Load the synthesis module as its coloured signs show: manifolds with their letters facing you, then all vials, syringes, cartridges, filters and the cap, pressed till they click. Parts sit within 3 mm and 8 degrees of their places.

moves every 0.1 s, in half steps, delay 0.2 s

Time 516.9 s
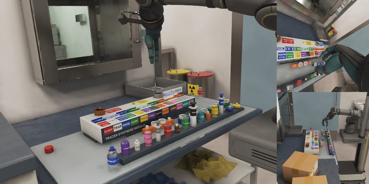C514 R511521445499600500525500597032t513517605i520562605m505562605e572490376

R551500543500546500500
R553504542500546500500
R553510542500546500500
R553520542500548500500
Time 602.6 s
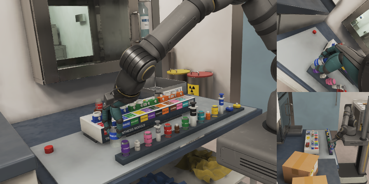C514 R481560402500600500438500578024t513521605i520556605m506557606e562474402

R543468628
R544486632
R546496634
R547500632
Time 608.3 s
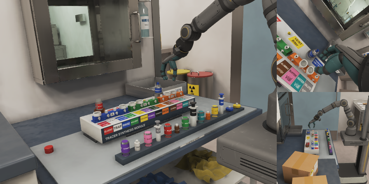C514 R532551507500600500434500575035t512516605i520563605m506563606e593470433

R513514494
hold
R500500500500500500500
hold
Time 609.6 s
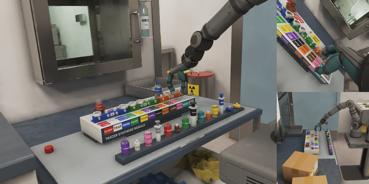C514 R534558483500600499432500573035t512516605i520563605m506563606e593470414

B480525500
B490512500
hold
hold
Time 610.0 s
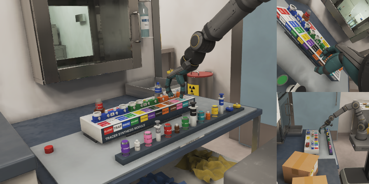C514 R530557465500600500432500573035t512516605i520563605m506563606e589470395

hold
hold
R510500497500498500500
R525500492
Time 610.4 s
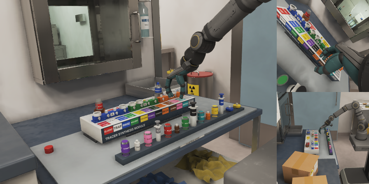C514 R530558466500600500432500573035t512516605i520563605m506563606e589470394

R553504482500494500500
R572512474500492500500
R585532468500488500500
R585548468500488500500
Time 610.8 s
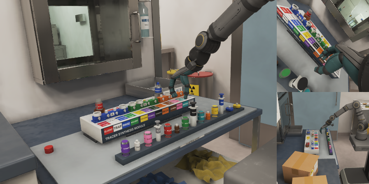C514 R535558464500600500430500572035t512516605i520563605m506563606e591469393

R569552474
R550542482499494498500
R526526491
R512514498
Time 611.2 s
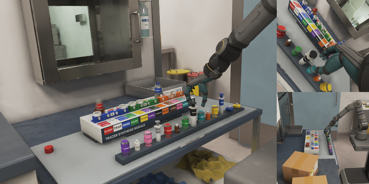C514 R549565459500600500426500567035t512516605i520563605m506563606e602470391

hold
hold
hold
R499516498
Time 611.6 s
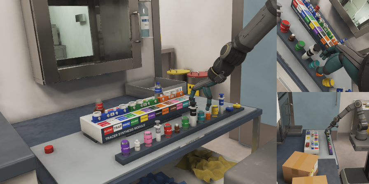C514 R551568458500600500425501566035t512516605i520563605m506563606e605471393

R499532498
R499544498
R498540501t500505500i500497500m500496500
R498528501t500507500i500495500m500494500
Ri500495500m500494500
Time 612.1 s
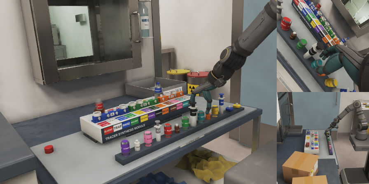C514 R551572458500600499425501566035t512516605i520563605m506563606e606473395

R498504501t500506500i500495500m500494500
Rt500505500i500495500m500494500
R500500500t500505500i500495500m500494500
Rt500499500i500494500m500499499
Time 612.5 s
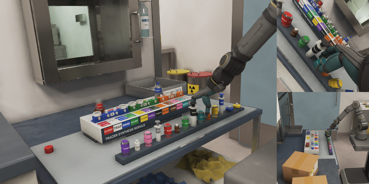C514 R551576458500600499425501566022t513522605i520557605m506557606e606474398

Rt500505498i499498499m500496498
R500498500t501513496i499497498m499494497
R500492503t502518495i499495498m499492497
R498480507t501514497i499495499m499493498
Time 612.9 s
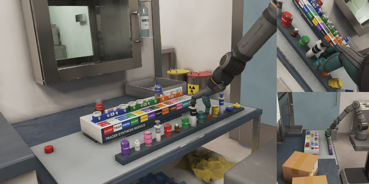C514 R551576458500600499425501566019t512522605i521553606m506554606e606474398

R490460526501502502500
R483444548500504500500
R472434575500508500500i499494498m500492497
R466430593500510500500
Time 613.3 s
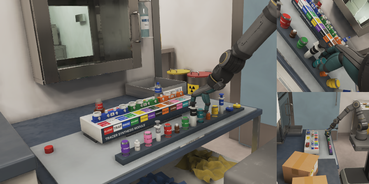C514 R551573459500600500425501567017t513525605i520554606m505554606e605473397

R460430606500512500500
R460432611501512502500t501513496
R459440614500512500500t501515495i499494498
R459452617501512502500t500513496
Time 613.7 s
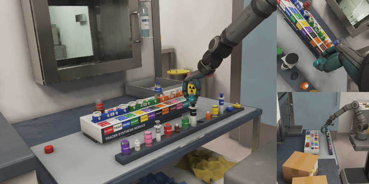C514 R545561474500600499429501570017t513524605i520554605m505554606e597473399

R458468618500512500500t500515495m500492496
R459482614503512500500t501516495i499493498m500491496
R467494592503510500500t501517494
R478500565
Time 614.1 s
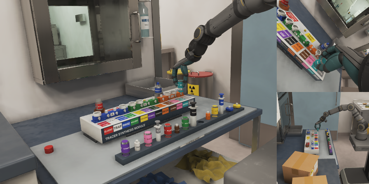C514 R538553493500600499434501575017t513525605i520554605m505554606e589481409

R490506535503504500500i498492498
R494512515t501514496i499494498
R498512504t500512497i499495499m500493498
R500510500
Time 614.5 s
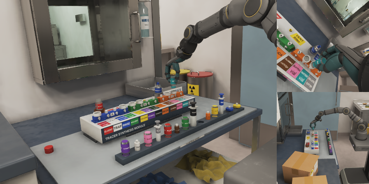C514 R533552506500600499438501578017t513525604i520554605m505554606e583491417

hold
hold
hold
R503504500t501514496i499493498m500491497
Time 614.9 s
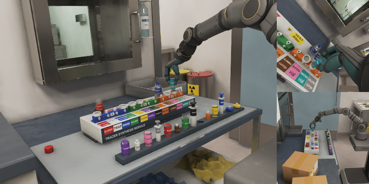C514 R533554507500600500438500578017t512524605i520554605m506555606e582492418

R504510499t501518494i498492497m499490496
R504516499t502519493m499489495
R502518499
R500524500
R500528500i499491498m500490496
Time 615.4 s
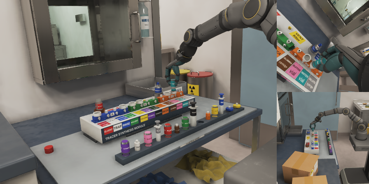C514 R533556507500600500438500578017t512525605i520554605m505554606e583492418

R500532500t501518494i499491497
R500532500t501519493
R500534500t501522492i499490496m500488495
Rt503524491i498489497m500487495
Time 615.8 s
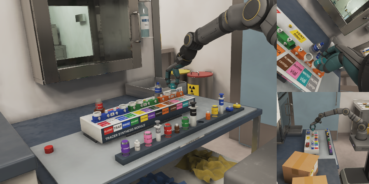C514 R533558507500600501438499578016t513525604i520553605m505554605e583493418

Rt503526490i498489497m499486495
hold
Rm499486494
R502520499t502519493i498492497m500490496
R503508500t501507498i499497499m501496499
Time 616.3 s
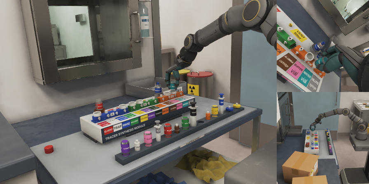C514 R533560507500600501438499578015t512525604i520552605m504554605e583493419

R503498500t500499500i500501500m501500500
R501494502t500498500i500501500m500501500
R500494500497500500500t500498500i500501500m500501500
Rt500498500i500502500m500502500
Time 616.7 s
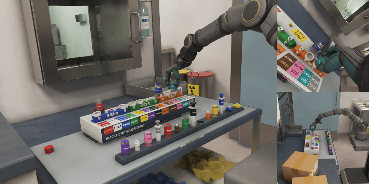C514 R533560507500600500438500578019t512524604i520554605m505555606e583493419

R500494500t500495500i500505500m500506500
R500484500t500494500i500508500m500508499
R502470499i500506500m500505499
R503454497
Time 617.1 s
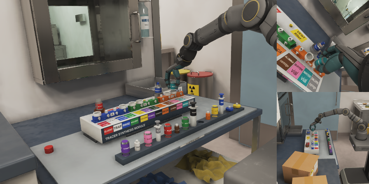C514 R533559507500600499438501578026t512520604i521558605m505560606e583493419

R506446492m501500500
R521458478
R539474460
R563492438
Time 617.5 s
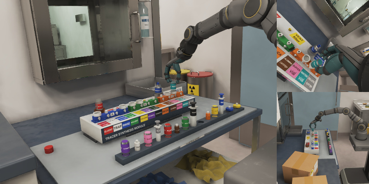C514 R534551506500600499438500578034t512517604i521563605m505563605e583491417

R576498422
R583510413
R583522413
R582542417
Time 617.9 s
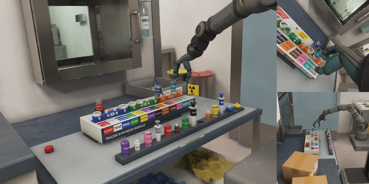C514 R544550495500600500438500578034t512517604i521563605m506563605e590481409

R577560421499500498500
R572572424
R566574430
R555560444
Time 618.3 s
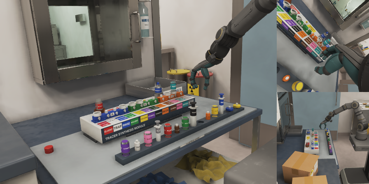C514 R558557481500600500438500578034t512517604i521563605m506563605e598473398

R539544460
R521526478
hold
hold
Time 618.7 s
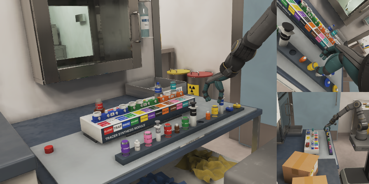C514 R567567472500600500438500578034t512517604i521563605m506563605e606472395

R501500502
R501500502
hold
hold
